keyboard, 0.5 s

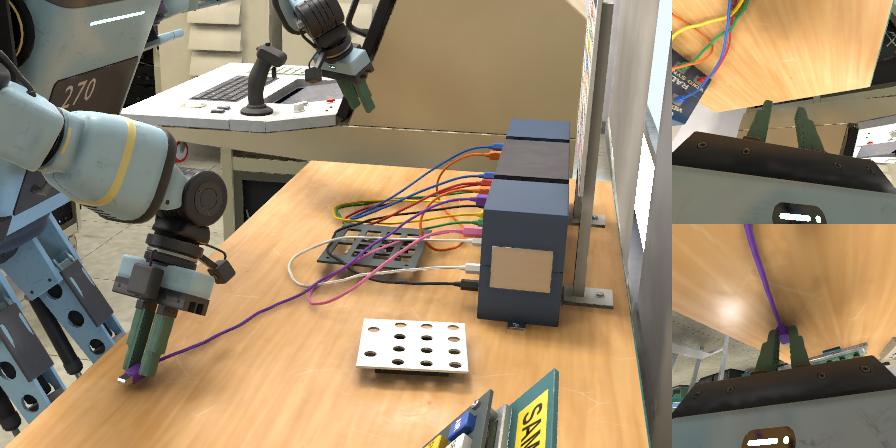R -229 505 948, -25 87 -43, 86 -1 -51, 15. L 51 351 1736, 38 86 33, -65 0 76, 33. Base. Camera 528, 0 33 94, 100 0 0

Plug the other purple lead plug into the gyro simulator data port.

R> d39 r75 w45 q15 x14
